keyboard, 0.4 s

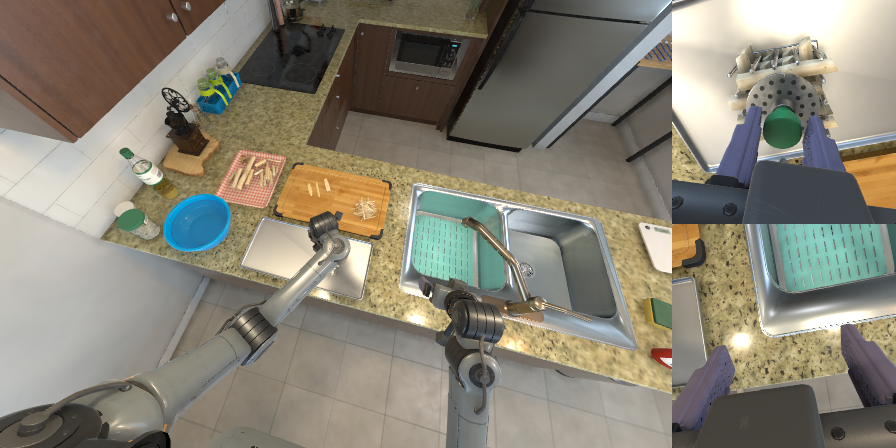R 292 653 137, 13 87 48, 97 0 -26, 94. L -33 794 293, 0 100 0, -77 0 64, 38. Base. Head 15 63. Camera 1815, 0 89 45, 100 0 0

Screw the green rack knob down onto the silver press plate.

L> d1 q1 x18
